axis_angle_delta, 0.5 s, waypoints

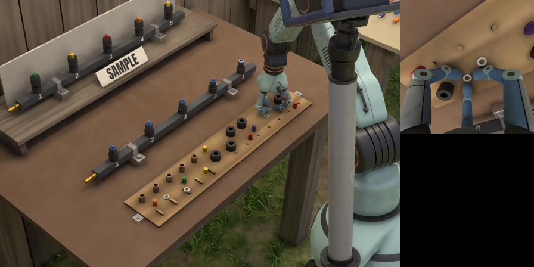R 410 -230 807, 0 1 -100, 86 50 1, 24, tips 0 -20 132, 17 10 132, -17 10 132. Base. Camera -495 1148 2109, 49 -57 -65, -75 -66 2

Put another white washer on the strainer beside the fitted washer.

position: 0.0 0.0 -0.2; rotation: 0.86 -0.21 -0.47 0.1; gripper: 0.8; thumb: 0.0 0.7 0.0; index: -0.7 -0.4 -0.1; middle: 0.7 -0.4 -0.1
base: 0.0 0.0 0.0
